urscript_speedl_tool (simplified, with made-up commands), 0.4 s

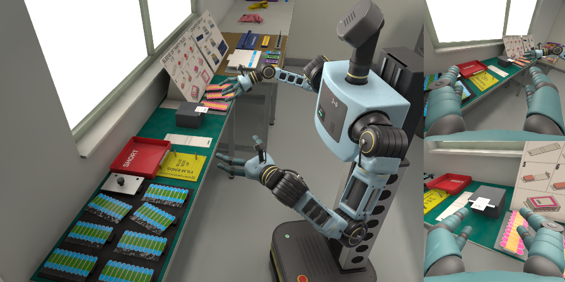R 35 743 1371, -91 40 -11, -11 2 99, 83, tips 19 -50 131, 19 49 131, -19 49 131, -19 -49 131. L 61 615 757, -51 12 85, 85 -7 52, 112, tips 19 66 131, 19 -66 131, -19 -66 131, -19 66 131. Base. Camera 1675, -2 60 80, 100 3 0

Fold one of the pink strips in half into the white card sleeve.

right: speedl(in_tool([-0.013, 0.077, 0.058, -0.55, -0.28, 0.28]), a=5)
right: rq_move(63)
right: set_thumb([0.000, 0.000, 0.000])
right: set_index([0.000, 0.000, 0.000])
right: set_middle([0.000, 0.000, 0.000])
right: set_ring([0.000, 0.000, 0.000])
left: speedl(in_tool([0.000, -0.001, 0.001, 0.00, 0.00, 0.00]), a=5)
left: rq_move(0)
left: set_thumb([0.000, 0.000, 0.000])
left: set_index([0.000, 0.000, 0.000])
left: set_middle([0.000, 0.000, 0.000])
left: set_ring([0.000, 0.000, 0.000])
set_base([0.000, 0.000, 0.000])
